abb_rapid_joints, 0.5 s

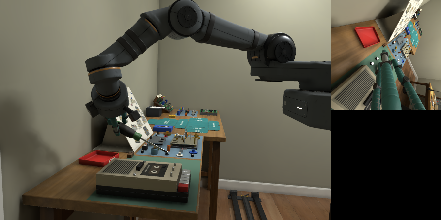R joints 1 -26 69 64 -79 89 10, 688 -26 175, 14 -78 -61, 22 -58 79, 40. Torso joints 840. Base. Camera 399 845 350, 14 -98 -13, -99 -15 3
MoveAbsJ [0.6,-26.3,69.1,63.8,-78.5,89.2,10.3], vmax, fine, tool0;
g_MoveTo 39.7;
Set_torso [840.2];
Set_base [0.0,0.0,0.0];

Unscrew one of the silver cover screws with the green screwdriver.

MoveAbsJ [7.8,-34.3,76.0,65.5,-101.8,114.5,58.6], vmax, fine, tool0;
g_MoveTo 14.2;
Set_torso [839.3];
Set_base [0.0,0.1,0.0];
